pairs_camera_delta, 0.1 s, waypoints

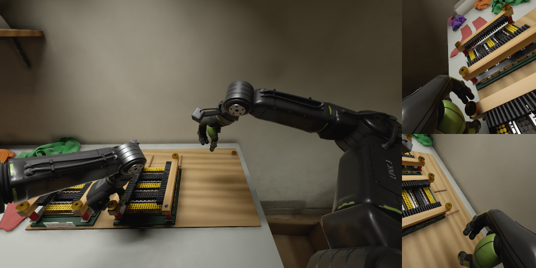R 25 37 542, 0 84 54, -50 -46 73, 30, tips 15 24 124, 24 69 125, 6 69 125, -10 40 66, -21 39 59. L -288 226 503, 0 84 54, 99 -8 12, 38, tips 15 -20 125, 24 -73 125, 6 -73 125, -10 -40 66, -22 -39 59. Base. Camera 586, 0 -84 -54

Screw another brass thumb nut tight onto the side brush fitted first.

R: position x=+0 y=+0 z=+0 rotation rx=+0.1 ry=+0.0 rz=-0.1 grip=+1 thumb thumb_x=+1 thumb_y=+0 thumb_z=+0 index index_x=+0 index_y=+0 index_z=+0 middle middle_x=+0 middle_y=+0 middle_z=+0 ring ring_x=+0 ring_y=+0 ring_z=+0 little little_x=+1 little_y=+1 little_z=+0 | L: position x=-1 y=+0 z=-1 rotation rx=+0.1 ry=+0.3 rz=+0.3 grip=-3 thumb thumb_x=+0 thumb_y=-3 thumb_z=+0 index index_x=+0 index_y=+4 index_z=+0 middle middle_x=+0 middle_y=+4 middle_z=+0 ring ring_x=+0 ring_y=+0 ring_z=+0 little little_x=+1 little_y=+0 little_z=-1 | base forward=+0 left=+0 turn_left=+0.0
